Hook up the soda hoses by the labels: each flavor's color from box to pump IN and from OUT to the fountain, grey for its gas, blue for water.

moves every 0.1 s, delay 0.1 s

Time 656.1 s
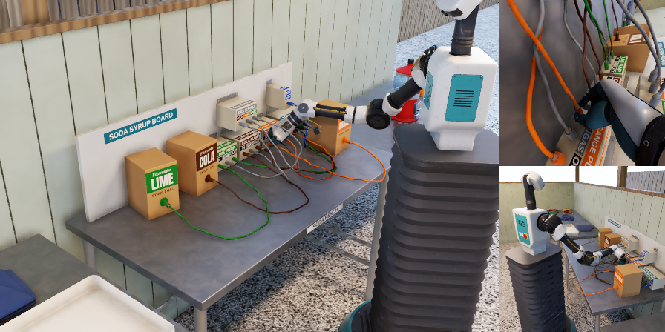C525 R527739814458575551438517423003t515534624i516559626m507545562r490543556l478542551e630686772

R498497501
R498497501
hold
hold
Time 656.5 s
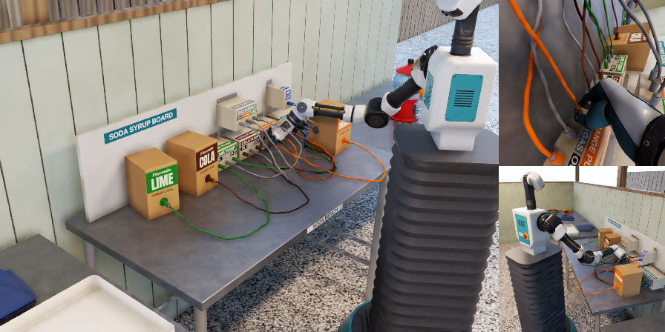C525 R526739815458575551438517423003t515534624i516559626m507545562r490543556l478542551e628685772

hold
R499498501500499500500
R498497502500498500500
R497496503500497500500t501516495i503483493
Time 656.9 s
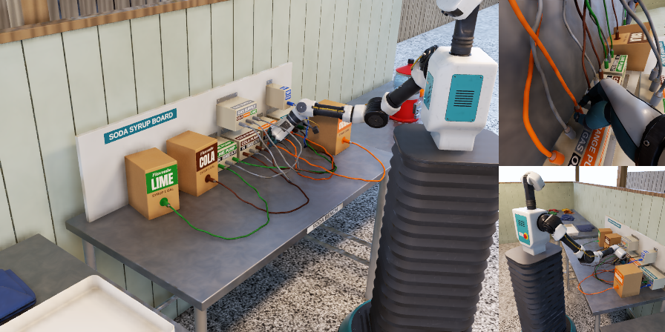C525 R526740815458576550439517423003t516534624i516559626m507545562r490543556l478542551e627685772

R496497504500497500500t500519494i503480492
R496497504t500522492i503478490
R495497504501498500500t499525490i503476489
Rt500527489i504473487
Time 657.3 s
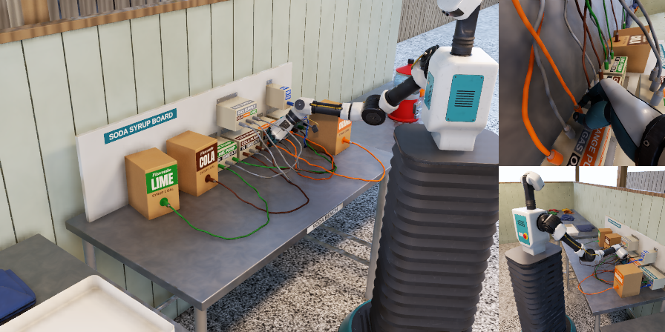C525 R525739816457576548442517421003t517534625i517559626m507545562r490543556l478542551e625683773

R496497502t500530487i503471485
R497497500500500501500
hold
hold
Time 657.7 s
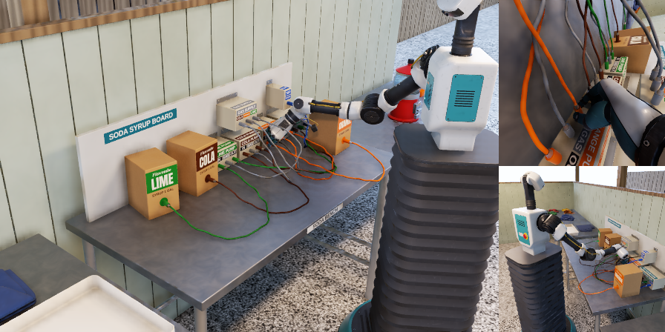C525 R525739816456576548443517420002t517534624i517558625m507545562r490543556l478542551e624682773

R499498500
R501499499
R501500499
hold
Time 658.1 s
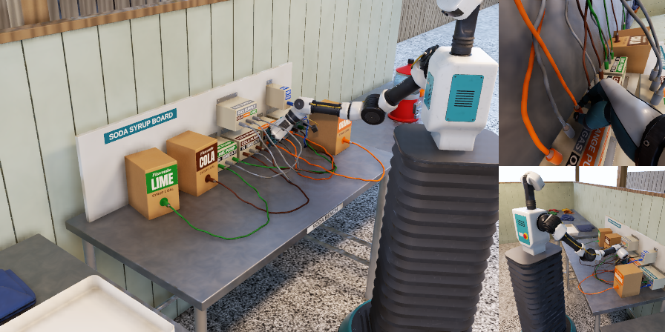C525 R525740816456576548442517420002t516534624i517558625m507545562r490543556l478542551e625683773

hold
hold
R501498499
hold
hold
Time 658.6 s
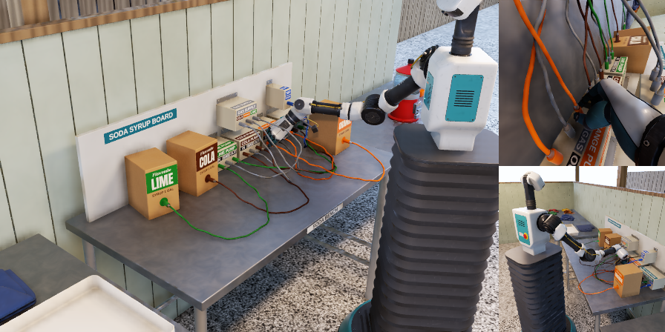C525 R525740816456576548442517420002t516534624i517558625m507545562r490543556l478542551e625683773

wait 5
Rt501521492i503479491
Rt500506498i501494498
Rt500499500i500501500
Rt500497500i500503500
Rt500495500i500504500
hold
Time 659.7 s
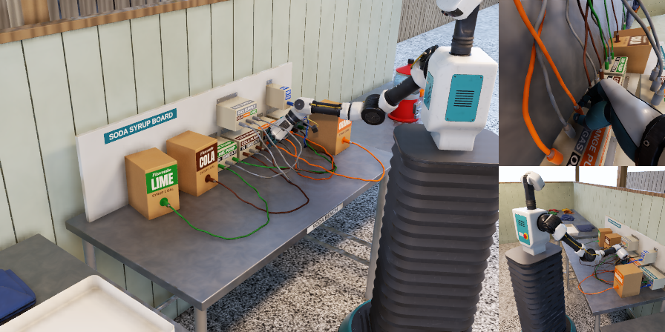C525 R525740816456576548442517420008t515531625i517562626m507545562r490543556l478542551e625683773

Ri499502500m500499502r500499501l500499501
Rm500499506r500499502l500500503
R502498498t500501500m500499508r500498506l500499504
R505498495501502500500m500500507r500499504l501497504
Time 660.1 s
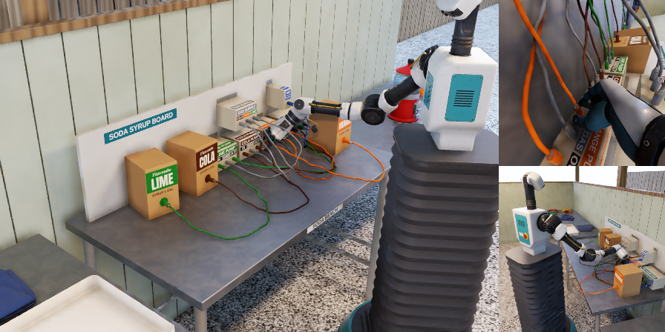C525 R525740816456576548442517420010t515528624i516564626m507544568r490542558l478541554e625683773

R508498492501504500500m500500505r500499506l501498505
R509498490500504501500i499500500m500499503r500499505
R508498491500504501500m499500502
R506498494m499500502r500500502l501500502
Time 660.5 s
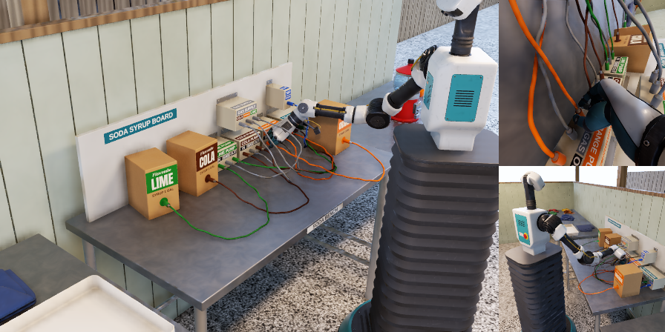C525 R528740813458575551438517423009t515529625i515564626m507543573r490540565l478539558e631687772

hold
Rr500500501
R500498499
hold
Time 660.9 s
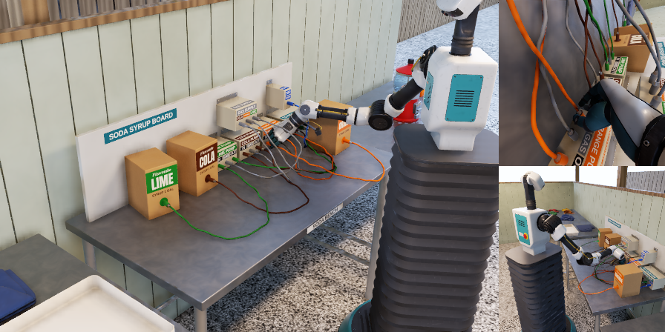C525 R529740813459575551437517424009t515529625i515564626m506543574r490540566l479539560e632688771

Rt499502500i500498500
Rt500505500i501494500
R501499498t500505500i501494500
Rt500505500i501493500
Rt500505500i501494500
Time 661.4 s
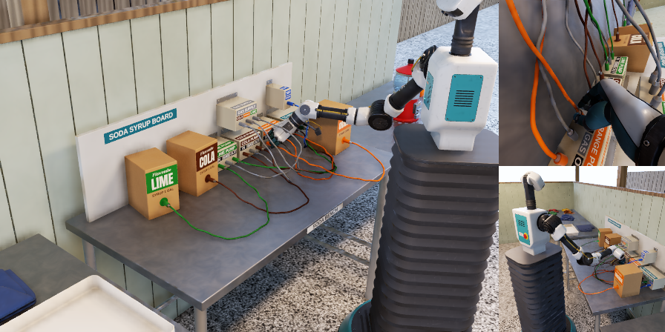C525 R529740813459575551437517424003t515534625i516559626m506543574r490540566l479539560e632688771

Rt500505500i501494500
Rt500502499
Rt500509497i501490496m500500499r500500499l500500499
Rt501515495i502484494m501500497r500500497l500500497
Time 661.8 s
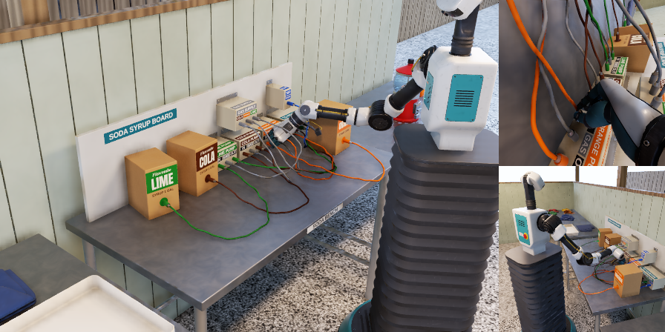C525 R529740812459575551437517424000t515535625i517555627m506543574r490540566l479539560e632688771

Rt502518494i503482493l501500497
Rm500500497r500500497
Rm500500497r500500497l501501497
Rm500500497
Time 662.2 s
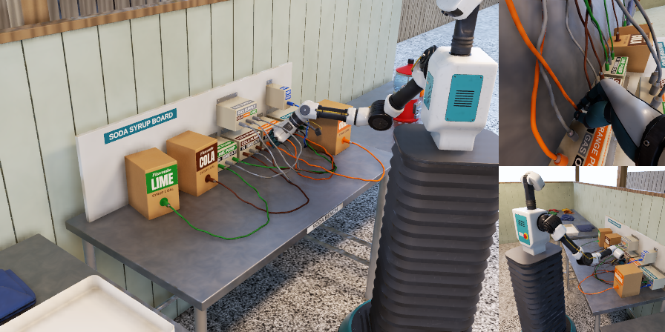C525 R529740813458575551437517424000t516536625i519554626m506543571r490540563l479539557e632688771

Rt500517494m500500497r500500497
Rm500500497r500501497l500500498
hold
R502497499m500500497r500501497l500500498
R501496499
R500496499
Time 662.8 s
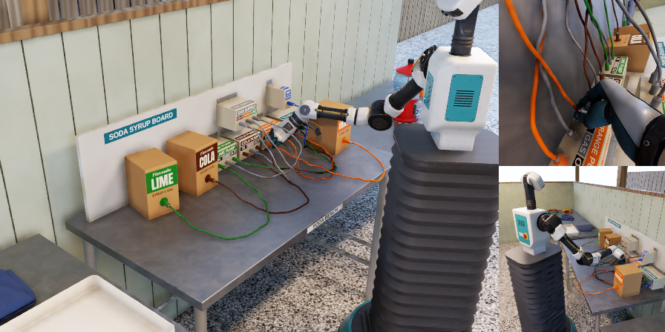C525 R529740813459575551437517424000t517536625i519554626m506543565r490541558l479540553e632688771

R499496500m500501498r500501499l500501499
R498496502
R497496503
R496496503m500501499r499501499l500501499
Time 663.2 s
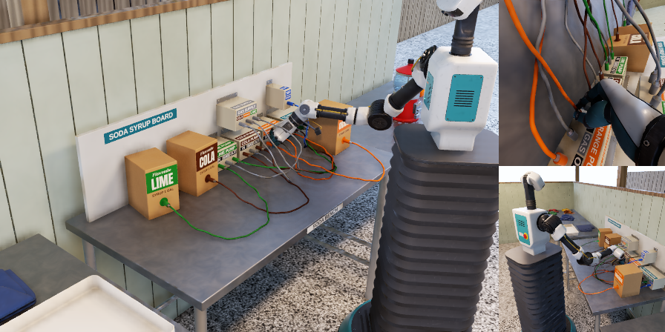C525 R529740813459576551438517424000t517536625i520554626m506544563r490542557l478541551e631687771

R496496502501500501500
R497496502
hold
hold
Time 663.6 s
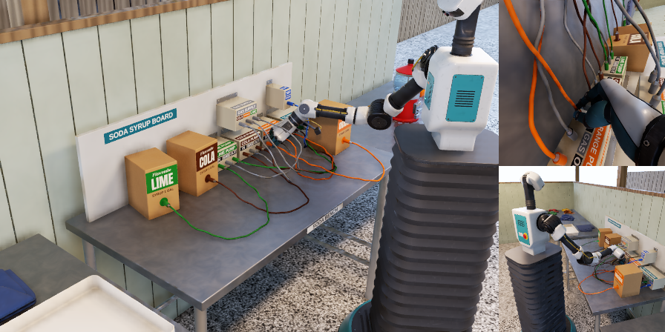C525 R528740813459576551437517424000t517536625i520554626m506545562r490542556l478542551e631687771

R495495503
R493494504
R491493505
R491494506
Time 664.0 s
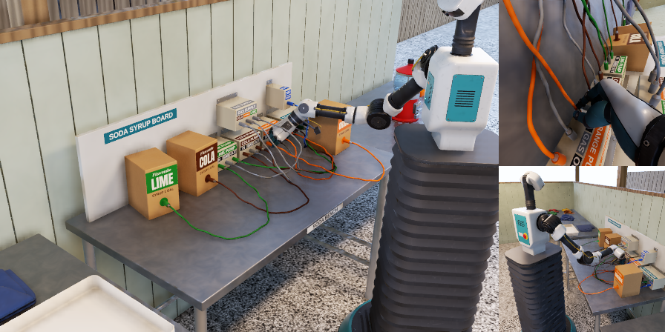C525 R528739813459576551437517424000t518536625i520554627m506545562r489542556l478542551e630687771

R490494508
R490494509
R491495508
Rt496513496i499486495m500500501
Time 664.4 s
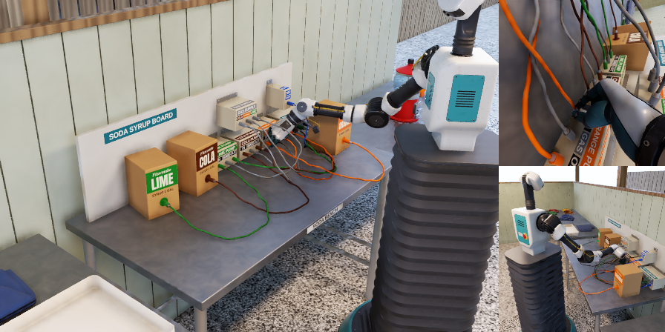C525 R527739814459576550438517424000t521537625i520554627m506545562r489542556l478542551e627685771

Rt495509497i498490496m500499502r500500501l501499501
Rm500499504r500499503l501499503
hold
hold
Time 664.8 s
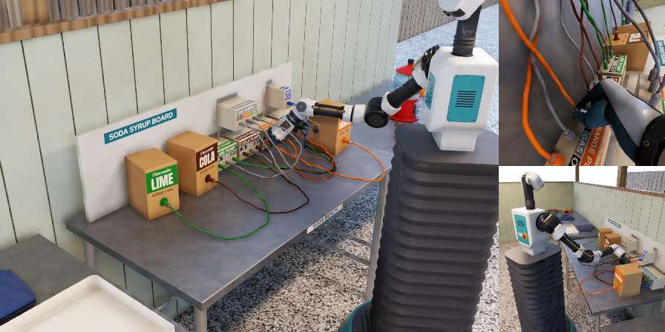C525 R527739813459577550438517423000t520537624i518555626m506544566r490542558l478541553e627685771

R491494509
R490493511m500500502r500500501l500499501
hold
hold
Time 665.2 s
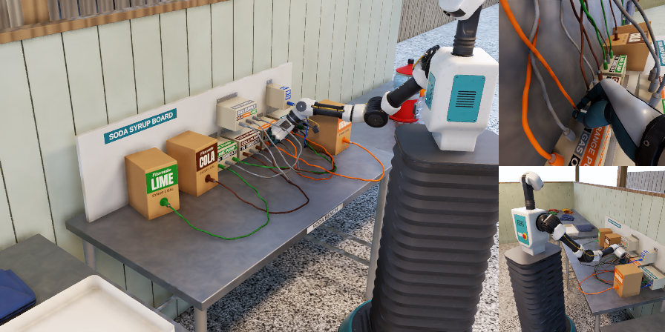C525 R527739813460577549438517423000t520537624i517555626m506544568r490541560l478540554e626685771

hold
R490494512
R490494514
R490495514
R490495515
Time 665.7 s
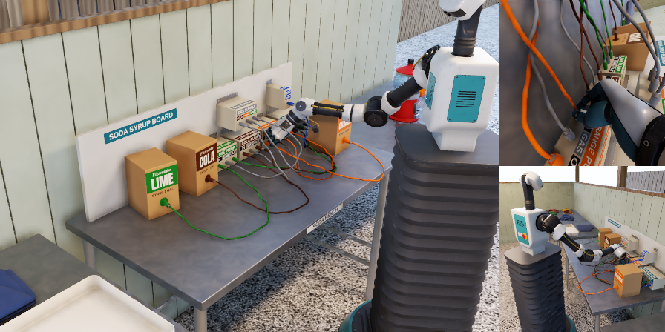C525 R527739814460577549438517423000t520537624i518555626m506544568r490541560l478540554e626684772

R491494515
R491493515
R490492514
R492494510
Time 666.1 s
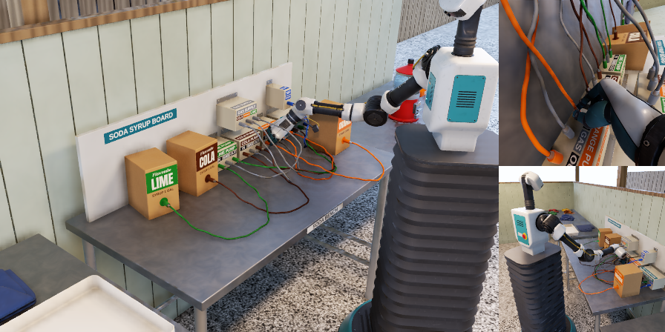C525 R526738815459577549438516423000t519536624i517555626m506544568r490541560l478540554e626684772

R491494509
R490494509
R490495508
R490496508
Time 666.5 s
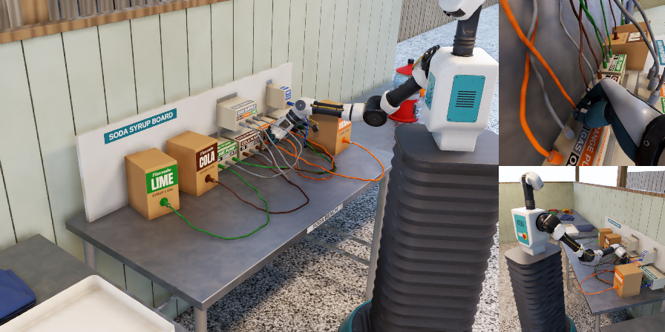C525 R526738814459577550438517423000t519536625i517554626m506544568r490541560l478540554e626684772

R491497509
R492498510
R492498511
R493497512
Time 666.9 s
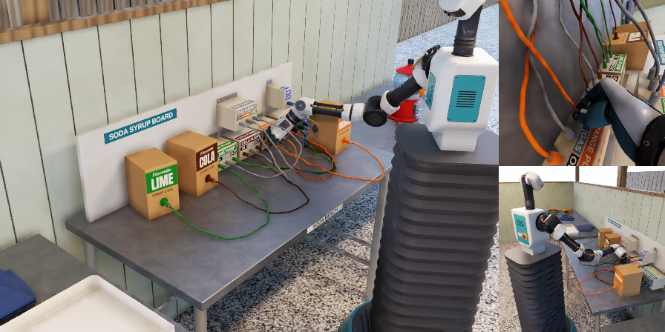C525 R526738814459577550438517423000t519535625i517554626m506544568r490541560l478540554e625684772

R492496511
hold
hold
R497497503t496509498i500492498r500500501l501500501
R502497498t496502499i499501499m500499503r500500502l501500502
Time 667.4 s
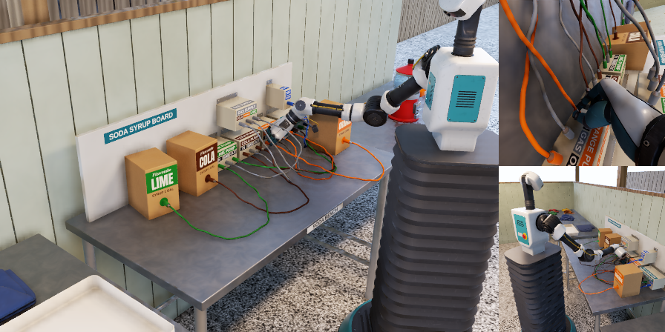C525 R526738814459576550438517424000t518536625i517554626m506544568r490541560l478540555e627685772

R502498497t496493500i498510500m500499505l501499504
R501497498t498491500i499513499m500500505r500500502l500499504
R502493497t499490500i499513499m500500502r500500502
R505488494i499507500m500500502r500500502
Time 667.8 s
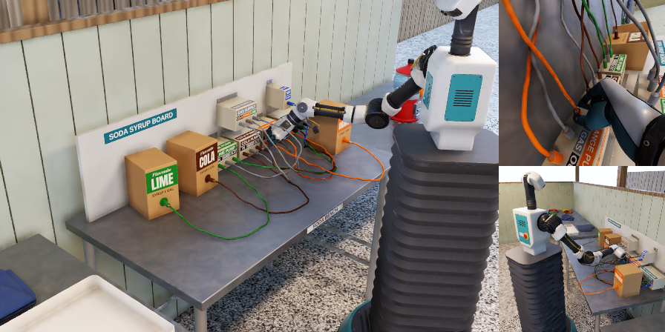C525 R527738814458575551437517424012t515528625i516566625m506544573r490541563l478539559e630687772

R508483492t500498500i499502500r500500502
R512479490
R521472485
R530467478i500499500r500499501
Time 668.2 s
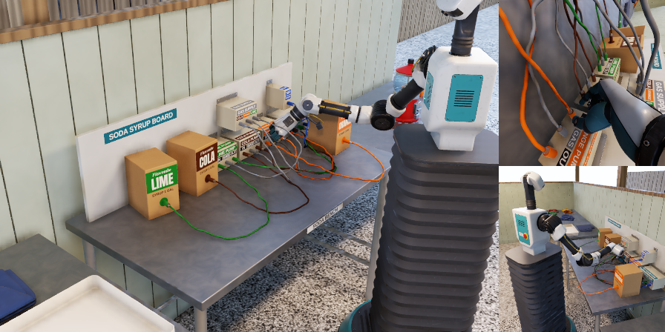C525 R530731810458575551437517424015t515526625i515568625m506543574r490541565l478539559e635688773

R534465473
R534465473r500499501
R535466472
R535467472
